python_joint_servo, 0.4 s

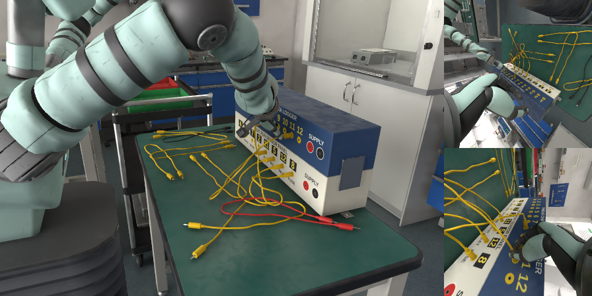R joints 135 49 -129 100 48 -6 35, 619 -47 160, 62 -4 -78, 12 99 4, 0, tips 13 32 105, 14 46 105, 5 38 53. L joints 144 103 -91 102 151 -100 -45, 463 349 402, 64 28 -71, 0 93 37, 8, tips 12 -25 104, 13 -54 105, 6 -37 63. Torso joints 176. Base. Camera 218 -733 458, 31 87 -39, 94 -34 -1
right.servo_j([2.363, 0.862, -2.254, 1.754, 0.846, -0.113, 0.614])
right.gripper.move(0.000)
right.move_thumb(0.013, 0.032, 0.105)
right.move_index(0.014, 0.046, 0.105)
right.move_middle(0.005, 0.038, 0.053)
left.servo_j([2.522, 1.799, -1.591, 1.785, 2.639, -1.748, -0.779])
left.gripper.move(0.008)
left.move_thumb(0.012, -0.025, 0.104)
left.move_index(0.013, -0.054, 0.105)
left.move_middle(0.006, -0.037, 0.063)
torso.move(0.176)
base.move(0.000, 0.000, 0.000)

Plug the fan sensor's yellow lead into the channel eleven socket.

right.servo_j([2.363, 0.863, -2.253, 1.756, 0.846, -0.115, 0.615])
right.gripper.move(0.008)
right.move_thumb(0.013, 0.024, 0.105)
right.move_index(0.013, 0.053, 0.105)
right.move_middle(0.005, 0.037, 0.061)
left.servo_j([2.522, 1.799, -1.591, 1.785, 2.639, -1.749, -0.778])
left.move_thumb(0.012, -0.024, 0.105)
left.move_middle(0.005, -0.037, 0.062)
